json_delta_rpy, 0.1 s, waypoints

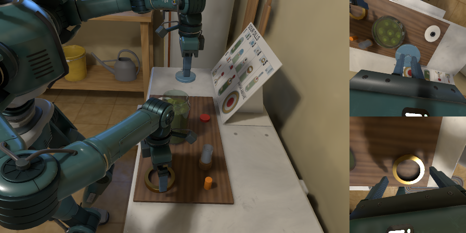R 444 -185 53, 0 0 -100, 26 -96 1, 110. L 514 75 235, 0 1 -100, -8 100 1, 19. Base. Camera 483 -623 608, 0 78 -63, 100 3 4

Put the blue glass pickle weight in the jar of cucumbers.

{"right": {"position": {"x": 0.0, "y": -0.1, "z": 0.0}, "rotation": {"roll": 0.4, "pitch": 0.1, "yaw": -0.1}}, "left": {"position": {"x": -25.2, "y": -55.4, "z": 4.0}, "rotation": {"roll": -0.1, "pitch": 0.0, "yaw": -0.1}, "grip": 0.00}, "base": {"forward": 0.6, "left": -0.2, "turn_left": 0.0}}
